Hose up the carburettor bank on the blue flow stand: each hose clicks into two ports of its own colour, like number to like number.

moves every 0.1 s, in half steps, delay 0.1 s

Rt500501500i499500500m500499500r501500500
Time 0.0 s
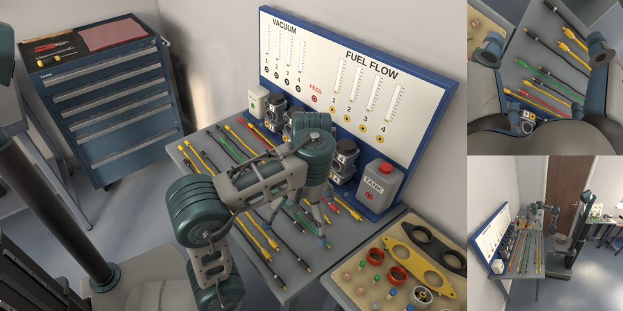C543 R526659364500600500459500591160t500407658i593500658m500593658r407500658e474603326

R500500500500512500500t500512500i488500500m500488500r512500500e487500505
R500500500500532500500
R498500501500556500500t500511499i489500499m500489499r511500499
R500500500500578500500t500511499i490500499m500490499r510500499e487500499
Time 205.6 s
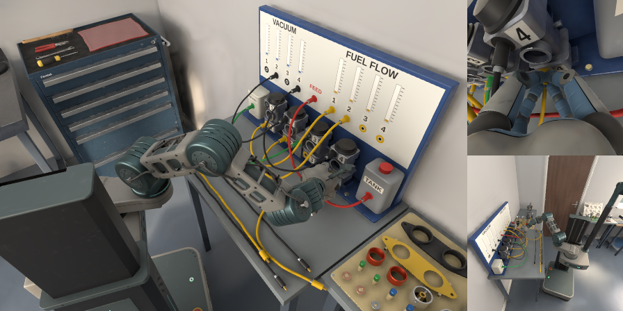C543 R557683412542555572481583448006t500492659i510500660m500516657r483500657e479608370

hold
R504500509t500504497i493500495m500496498r504500498
R497500499t500493498i504500497m500502500r498500500
R498498496t500486499i512500498m500506501r494500501
R499494494t500487499i512500498m500507501r493500501
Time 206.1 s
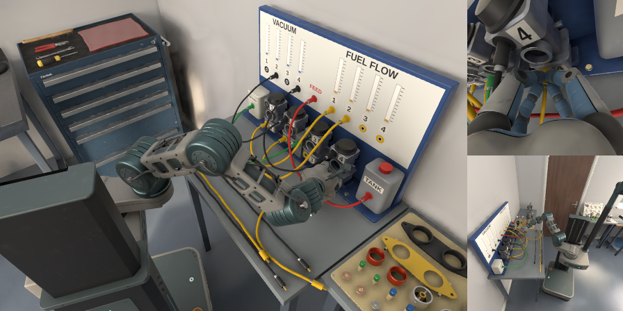C543 R557683412543554573482584448011t500488658i513500658m500518657r482500657e478608370

R494482485t500490500m500507501
R489464470t500493500m500503500
R486436447t500493501
R483410429500502500500t500492501m500499500
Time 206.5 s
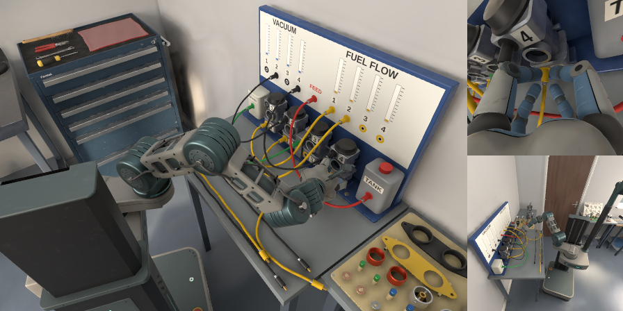C543 R556679408543554573482584448028t500478657i523500657m500524658r476500658e477606369

R483402435493508505500t500499500
R480396448485516511500t500502500
R464410446476526521500
R451438436470536528500
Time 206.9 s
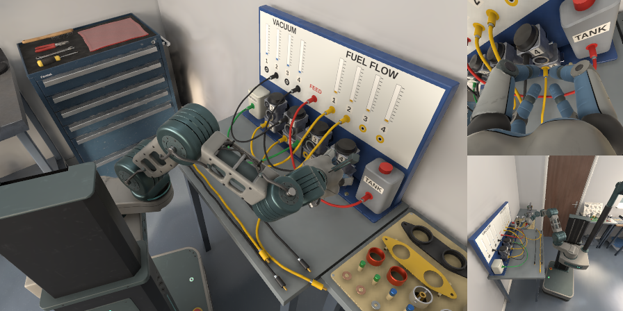C543 R552658394546561564473578444029t500475657i523500657m500523658r476500658e467595367

R446468423468542531500
R443486416465544530500
R441496408464546528500
R441500408464548524500
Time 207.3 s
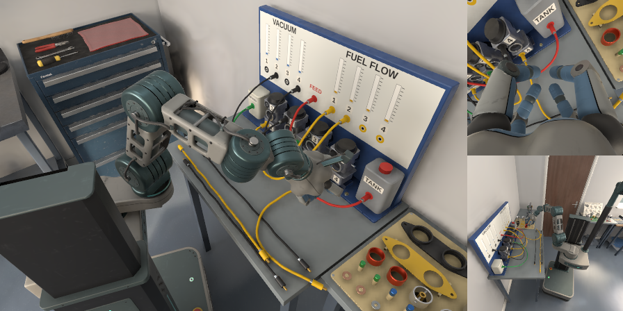C543 R541652376546582533442556441028t500476657i524500657m500523658r476500658e451582378

R438510411463550516500
R435526414462550507500
R431556425465546493500
R432584437466538482500
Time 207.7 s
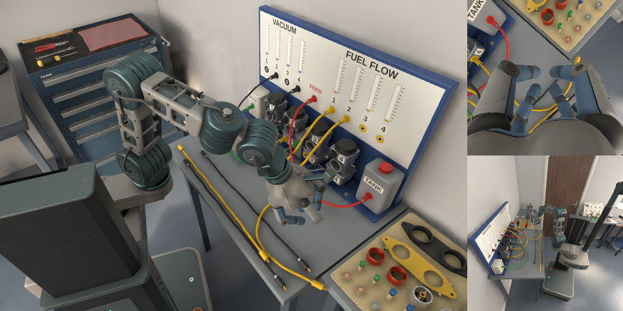C543 R529655356545589495420538455028t500476657i524500657m500523658r476500658e440577391

R435600454469528474500
R441604469474518470500
R452588479480512474500
R466564486486508482500
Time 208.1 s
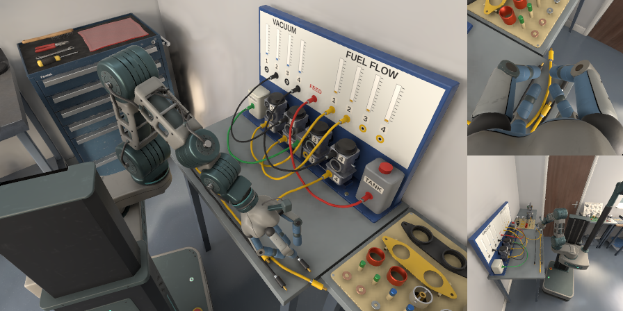C543 R517675346559575471421547462028t500476657i524500657m500523658r476500658e435576397

R482536494492504491500
R493514499497502497500
hold
hold
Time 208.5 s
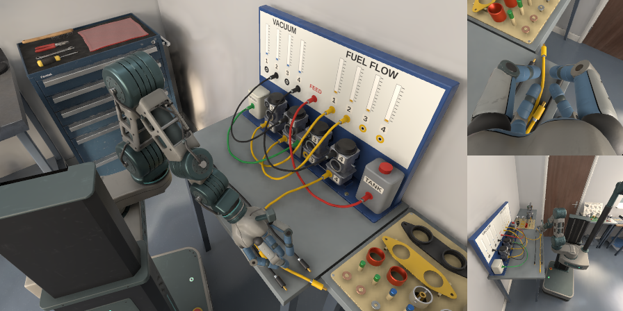C543 R514681345563569465423551462028t500476657i524500657m500523658r476500658e438578393

R526504489500504500500
R551512476500506500500
R551534476500506500500
R534552483500504500500
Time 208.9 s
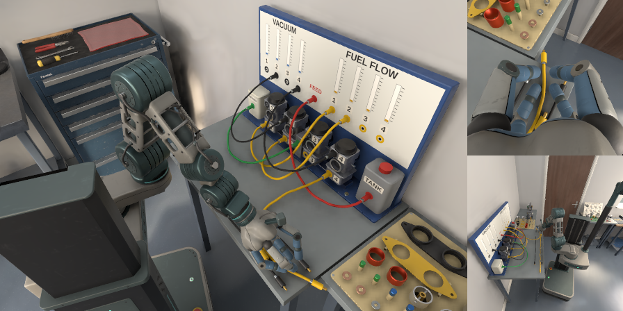C543 R521685341562570463421551464028t500476657i524500657m500523658r476500658e446581390

R517552493
R506542498500502500500
R500522500
Rt500505500i496500500m500499502r506500500
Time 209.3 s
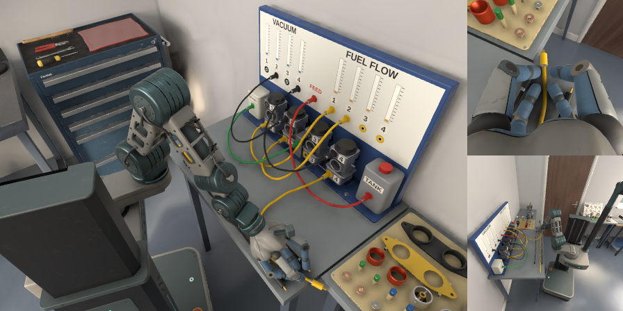C543 R524692340561569462421550465022t500476657i524500657m500517655r477500658e452585386

Rm500500502
Rt500505500i496500500m500500502r503500501
Rt500505500i496500500m500498501r503500501
Rt500505500i496500500r503500501
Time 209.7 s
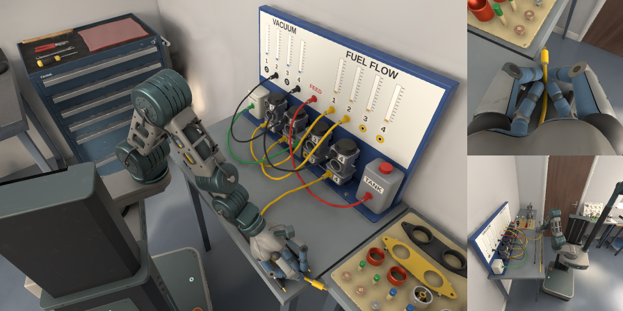C543 R524693341561570462421550465014t500482658i520500657m500514656r484500657e453586386

R499504498t500505500i496500500m500498501r503500501
Rt500505500i496500500m500497501r504500500
Rt500505500i496500500m500496500r499500500
Rt500505500i495500500m500495500r499500500
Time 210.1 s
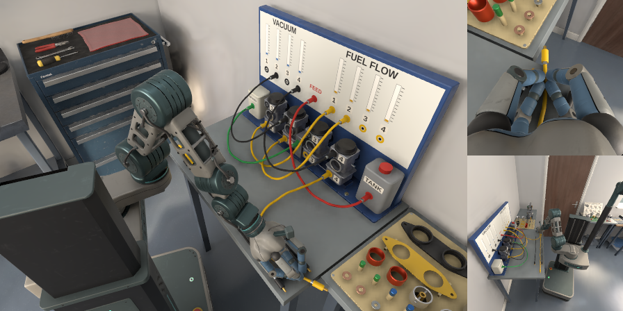C543 R524693341561569462421551465005t500488658i515500657m500513658r486500658e453586386

Rt500506499i495500500m500499499
Rt500506499i495500500m500500499
Rt500507499i494500499m500500499
Rt500507499i493500499
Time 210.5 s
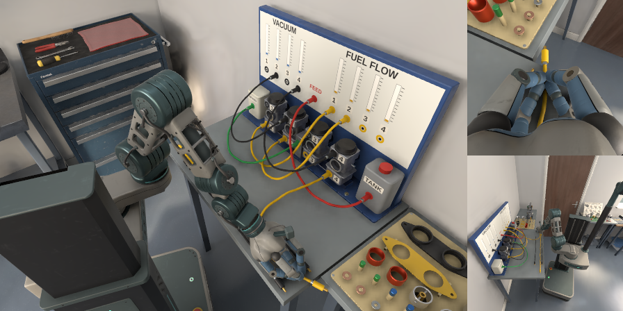C543 R524693340561569462421551465003t500491659i513500659m500513658r486500657e453586386

Ri492500499
Ri491500498
Ri489500497
Rt500515491i479500488m500485492r514500492
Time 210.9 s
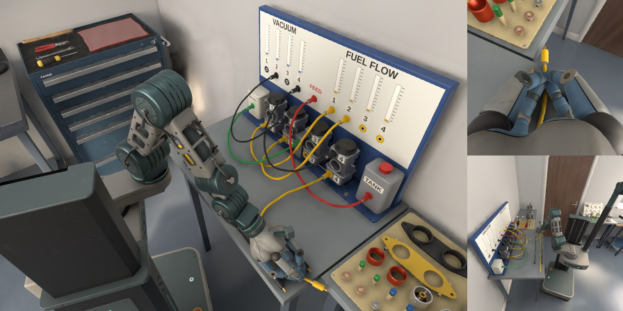C543 R524693340561569462421551465002t500492660i512500661m500513658r486500657e453586386

Rt500529480i461500470m500467476r533500477
Rt500540467i448500447m500453456r547500457
Rt500541464i446500440m500451449r549500451
hold
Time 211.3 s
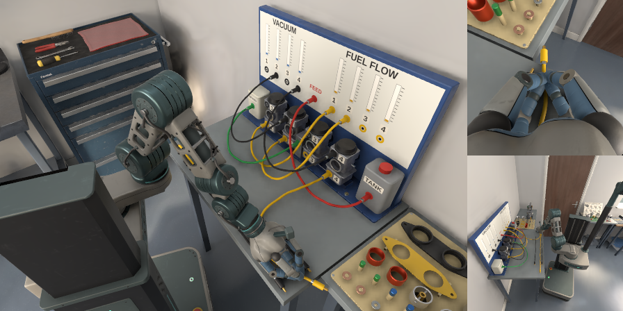C543 R524693340561570463421551465000t500495658i510500660m500511657r488500656e453586386

hold
hold
R498474501
R499450503
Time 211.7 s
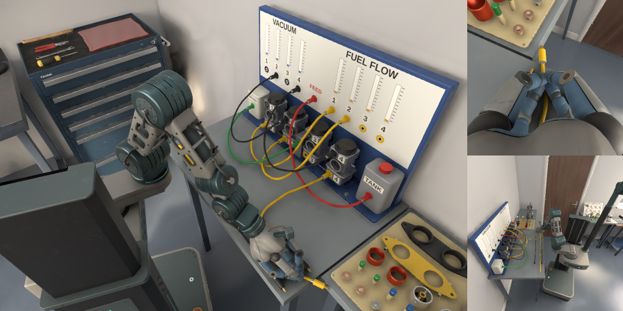C543 R524693340561570463421551466000t500495658i510500660m500511657r488500656e453586385

R502440514
R505450533500504500500
R509470557500506500500
R510488576500506500500
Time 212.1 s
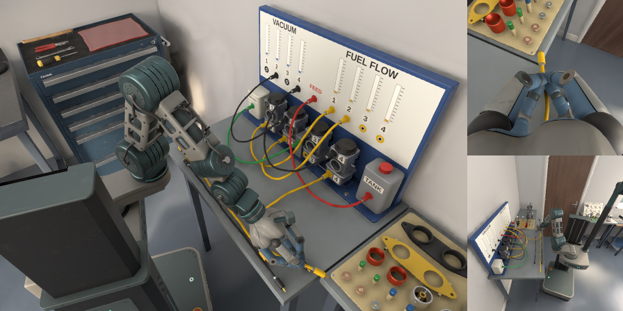C543 R524682345561570462420551467000t500495658i510500660m500511657r488500656e446581393

R514500583500508500500
R514504583498508501500
R513510577498508501500
R510516565500506500500
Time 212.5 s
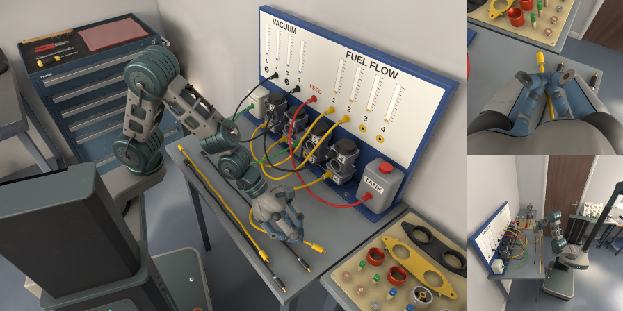C543 R526682362558570459419551471000t500495658i510500660m500511657r488500656e445581406

R506528541500504500500
R502536521
R501540508
R501538502t500539466i447500443m500452451r548500452
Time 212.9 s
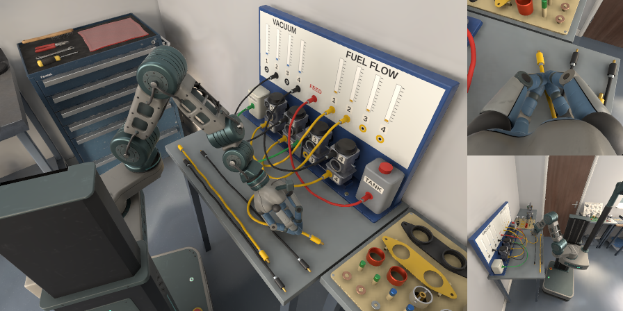C543 R527688370557570457418551473000t500495658i510500660m500511657r488500656e449585412

R500524500t500527477i457500460m500462466r538500467
R499508498t500502493i486500486m500488490r513500490
Rt500484499i510500497m500510500r492500500
Rt500483500i513500498m500514501r488500501
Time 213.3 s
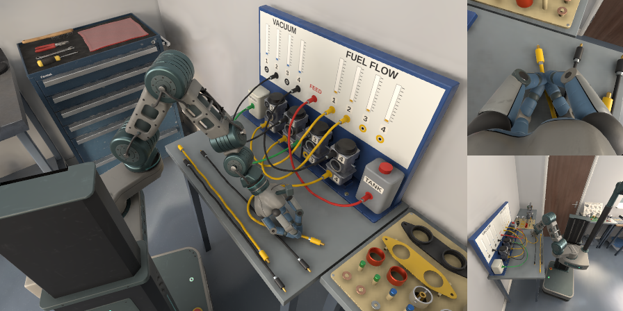C543 R527692370558570457418551473000t500493656i511500658m500511656r487500656e453587411

Rm500515502r488500502
Rt500493501i507500501m500511502r492500502
Rm500508502r496500502
R498500501
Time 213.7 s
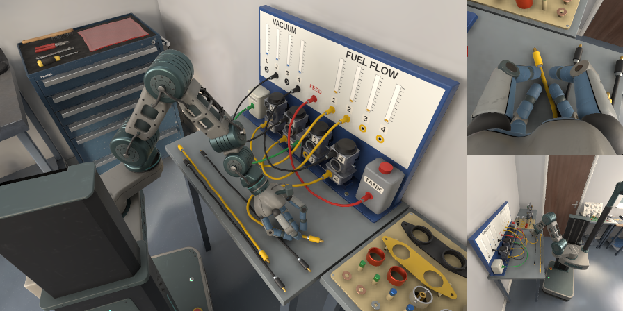C543 R527692370558569457418551473027t500477657i523500657m500523656r477500657e453587411

R498480501m500506502
R500460500
R502448499m500499500r500500499
R504452498m500496499r501500499
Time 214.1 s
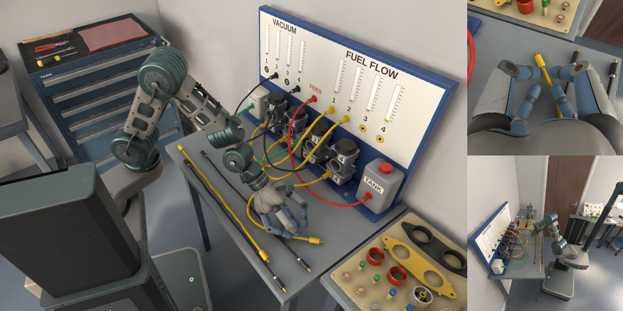C543 R527686370558570457418551473033t500476657i523500657m500528658r475500658e450585412

R502470499
hold
Rm500498500
hold
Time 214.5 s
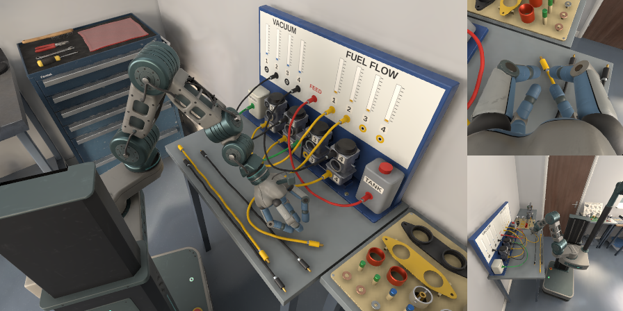C543 R527681370557570457418551473029t500476657i523500657m500524657r476500657e445582413

R499500498500498500500
R492500492501486502500
R485500485502472504500
R475500478503458501500
R473500477502450499500
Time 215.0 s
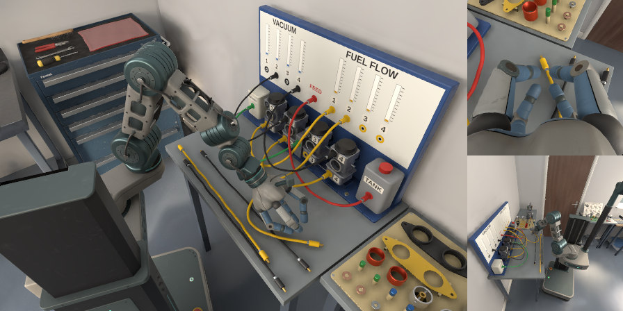C543 R526681369560571463420549465028t500476657i523500657m500523657r476500657e443581409

R476498480501454497500
R483498485500464496500e489498453
hold
R497500499499492498500
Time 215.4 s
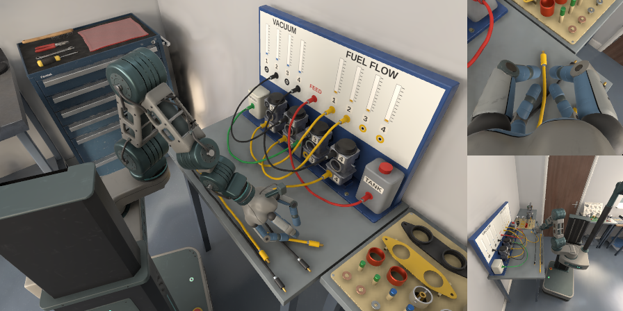C543 R522681365569570483435550443028t500476657i523500657m500523657r476500657e439578397

R500500500500498500500
hold
hold
R523502497
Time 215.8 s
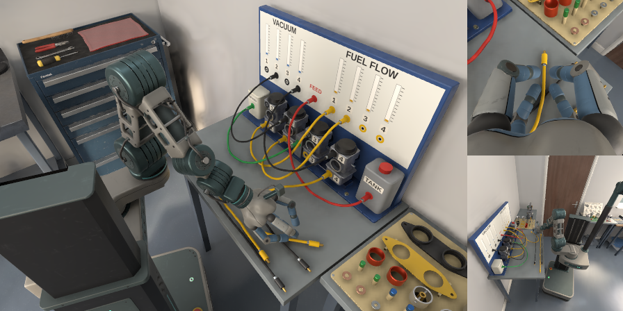C543 R521681365570570485438551440028t500476657i523500657m500523657r476500657e439579396

R544504492
R562514487500502500500
R564522488
R544536492
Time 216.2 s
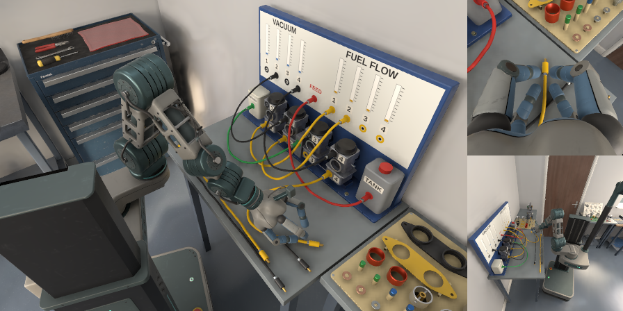C543 R529683363570570485437551441028t500476657i523500657m500523657r476500657e444581394

R517544495
R502540499
R500532500
R500518500
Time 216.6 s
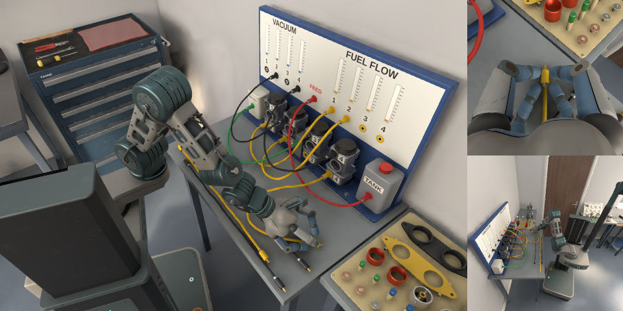C543 R535691362570570485437551441028t500476657i523500657m500523657r476500657e453586390

Rr499500501
Rt500504500i495500500m500498501r501500501
hold
Rt500504500m500498501r501500501
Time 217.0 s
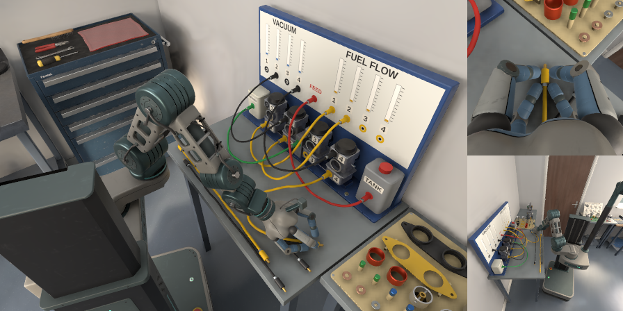C543 R535692362571569485437551441024t500477657i522500657m500520656r480500656e454587389

Rt500504500i495500500m500498501r501500502
Rt500504500i495500500m500497501r501500501
Rt500504500i495500500m500497501r502500501
Rt500504500i495500500m500496500r503500501
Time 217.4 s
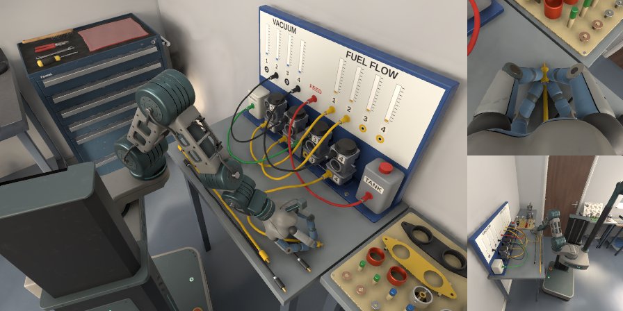C543 R535693362571569485437551441015t500483657i516500657m500517657r483500657e454587389

Rt500504500i495500500m500501500r504500501
Rt500504500i495500500r499500500
Rt500505500i495500500r499500499
Rt500505500i494500500r499500500
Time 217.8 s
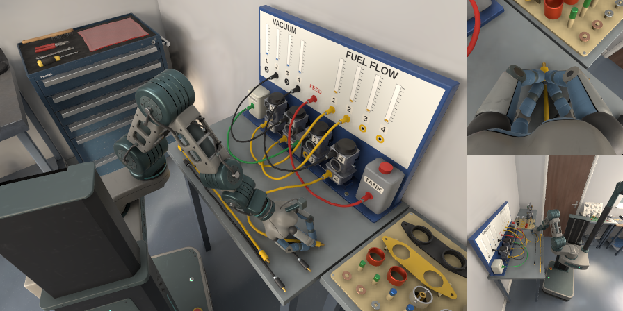C543 R535692362571569485437551441010t500487657i511500658m500516658r484500658e454587389

Rt500506499i494500499
R498504501t500507499i498500498
Rt500508499i498500498
Rt500505498i495500498
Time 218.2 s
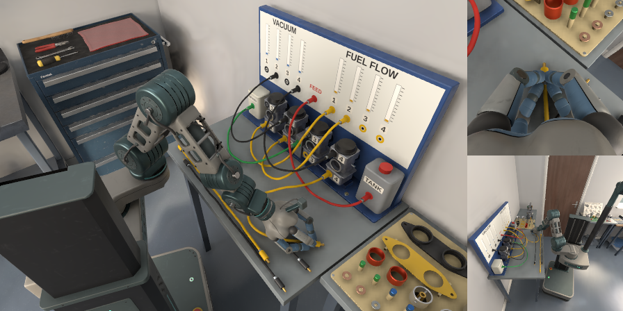C543 R535693362571569485437551441008t500489659i510500659m500516657r483500657e454587389

Rt500509495i486500494m500492497r508500497
Rm500491496r509500496
hold
hold
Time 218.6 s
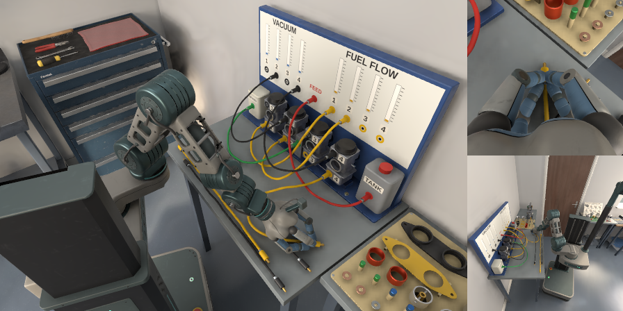C543 R535693362571569485438551441007t500490659i510500659m500516657r484500657e454587389

hold
hold
hold
R498474501
R498444501
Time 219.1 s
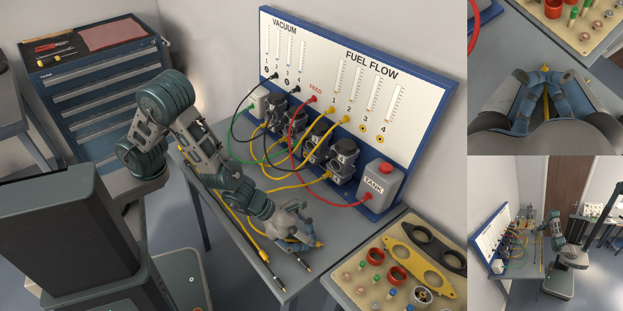C543 R535693362571569485438551441007t500490659i510500659m500516657r484500657e454587389

R496414502
R492404501501498502500
R478398505501494502500
R465396509501490502500
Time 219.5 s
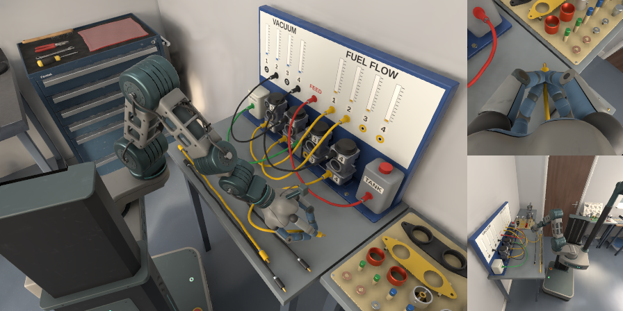C543 R534677363570570485437551441007t500490659i510500659m500516657r484500657e444581396

R467396519502482504500
R482398529502474504500
R519414544502464504500
R554430555501458502500
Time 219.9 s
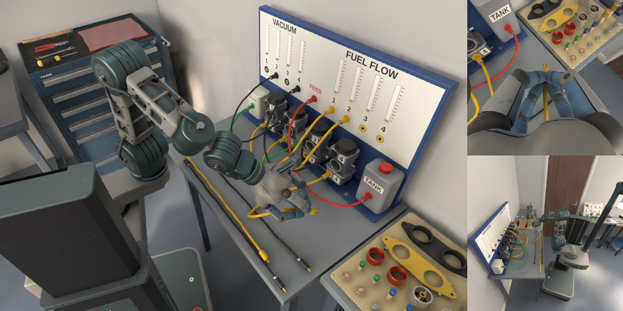C543 R528655367570571494444550434007t500490659i510500659m500516657r484500657e429575403

R578446560502458499500
R586456564503458497500
R588462565504458494500
R591470561503462492500
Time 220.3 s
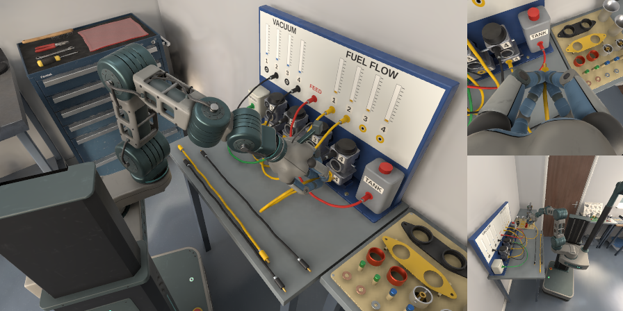C543 R542643380568571516466550420007t500490659i510500659m500516657r484500657e437577398

R594484562504466490500
R596500563503470488500
R591516557504476490500
R582524550502484490500
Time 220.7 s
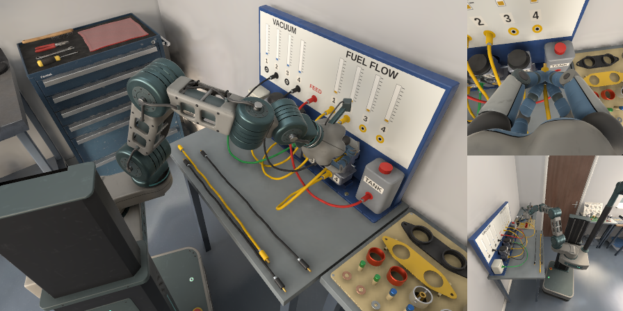C543 R563639396565567536492553416007t500490659i510500659m500516657r484500657e458585388

R567522539501490493500
R550516531
R529508516
R509502507501500497500
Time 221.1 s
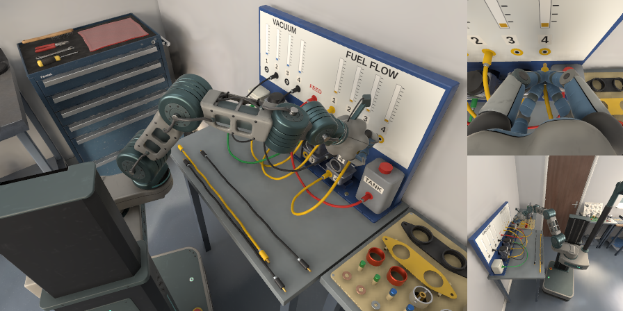C543 R575643404565565540499554416007t500490659i510500659m500516657r484500657e466591387

hold
R499500498
hold
hold
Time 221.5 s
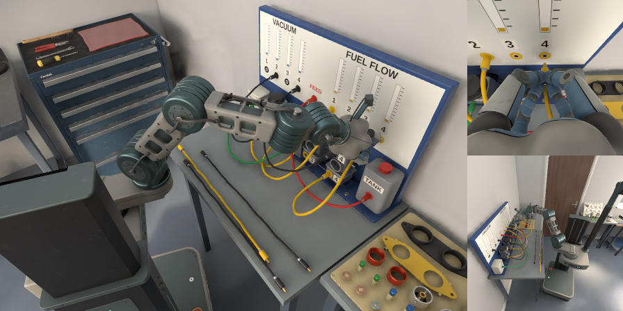C543 R576643405565564541500554416007t500490659i510500659m500516657r484500657e467591387

R509500505499500503500
R520500511499498503500
R523500512499498503500
R517500510
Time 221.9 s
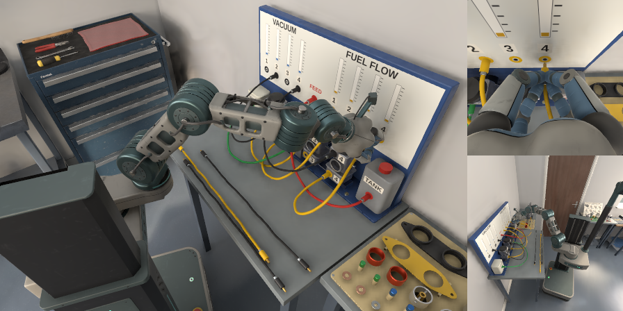C543 R579643406564565541500554416007t500490659i510500659m500516657r484500657e469593387

R514498512
R512498512
R508500509
hold
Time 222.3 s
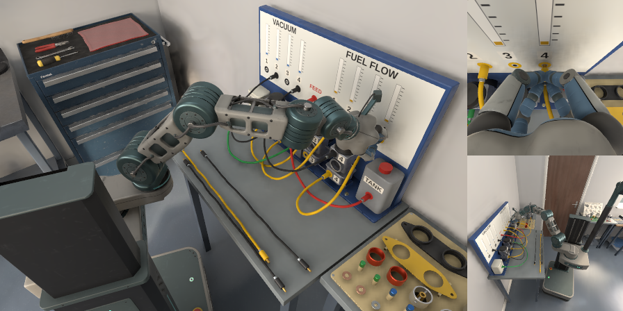C543 R581643407564565541499553416006t500490659i510500659m500516657r484500657e472595387

hold
R513502514
R519502520
R523502523
R526500526
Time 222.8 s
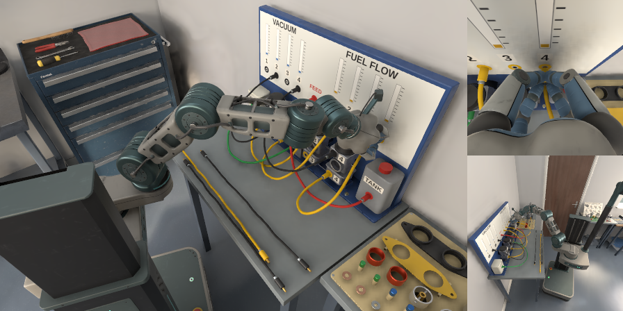C543 R582643408563566540498553415006t500490659i509500659m500516657r484500657e473597387

R524502527
R521504528r509500497
R521504528
R521504528
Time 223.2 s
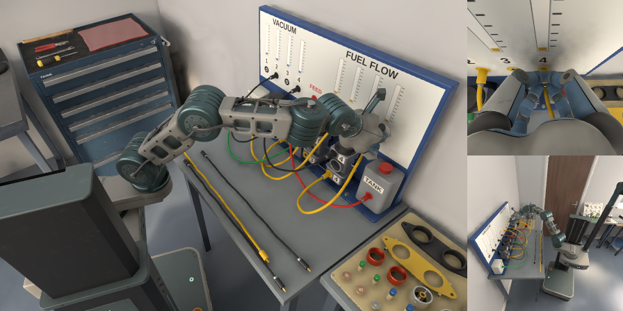C543 R583643408563567540497553415007t500490659i509500659m500516657r483500657e474597387

hold
R514506527
R508508525
R516508528
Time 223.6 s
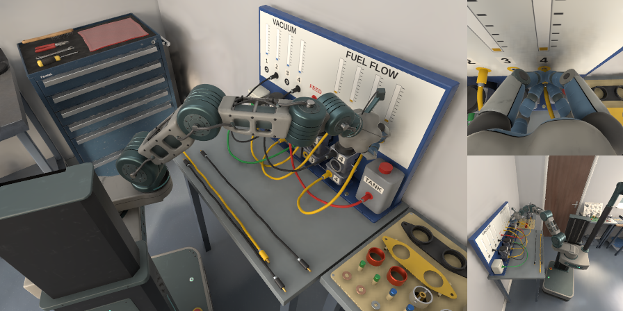C543 R583643409563566540498553415007t500490659i510500659m500516657r483500657e473596388

R524506531
R524506527
hold
hold
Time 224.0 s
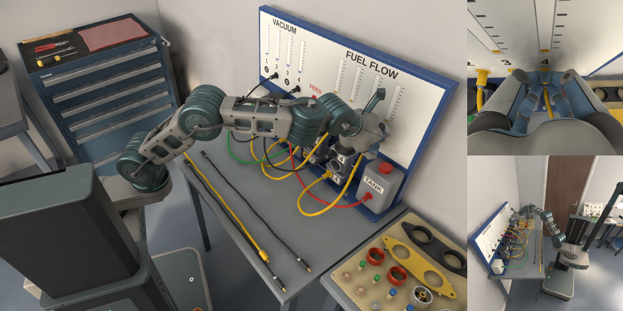C543 R584643409563567540497553415008t500490659i510500659m500517657r483500657e474597388

hold
hold
hold
hold
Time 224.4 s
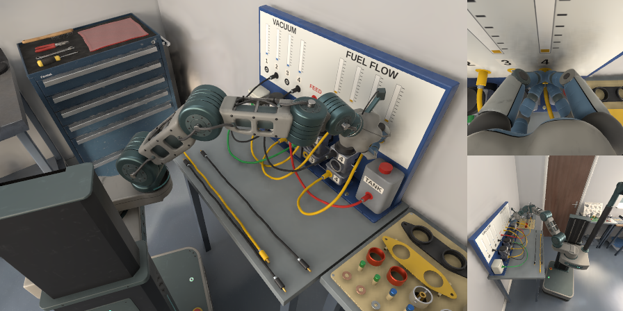C543 R584643409563567540497553415008t500490659i510500659m500517657r483500657e474597388

hold
R512502519
R507502510t500503497i494500496m500494498r505500498
R502502504t500493498i505500497m500501499r499500499
R497500499t500487498i513500498m500506500r494500500
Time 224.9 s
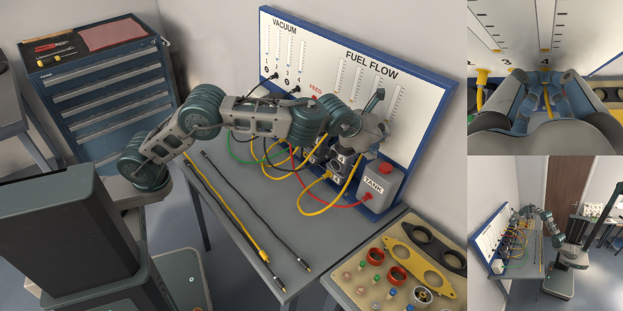C543 R583643409563566540498553415009t500489659i510500659m500517657r483500657e474597388

R497498499t500488499i513500499m500506500r493500500
R497494497m500506500
R491482489m500504500
R480470483r499500500
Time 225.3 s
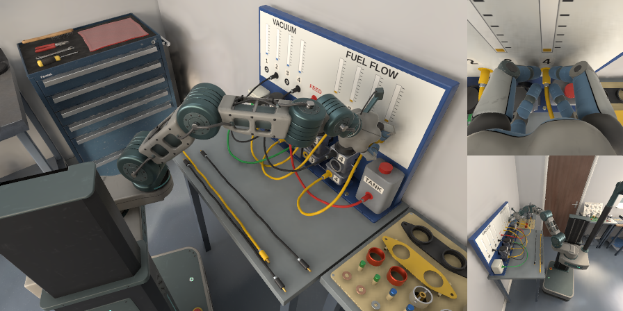C543 R583642409564565541500553415028t500477657i523500658m500524657r477500657e473596387

R454462469496494502500m500500501
R431464460493488505500m500499500
R411480449488480507500
R398498450484472509500m500499500
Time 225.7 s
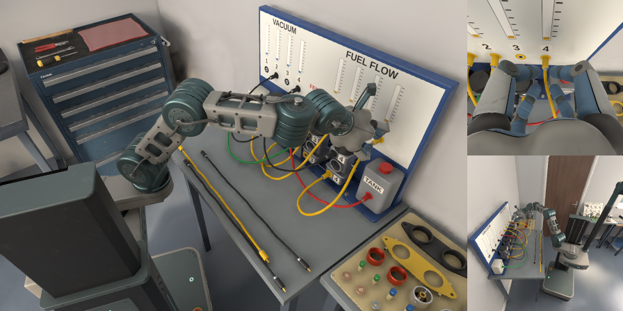C543 R572635402561568542503551414029t500476657i524500658m500525657r476500657e467591384

R389508473482466510500
R383514502481464510500
R386516533479462511500
R392518552479462511500
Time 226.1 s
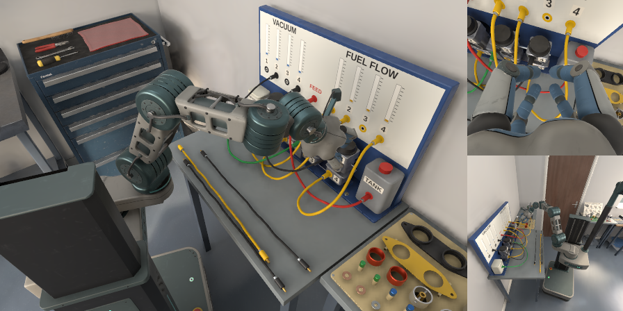C543 R546638398544578545524538411028t500476657i524500658m500524657r476500657e454582384

R396518562481464510500
R398518567482464510500
R399518569484462509500
R399520569486462508500
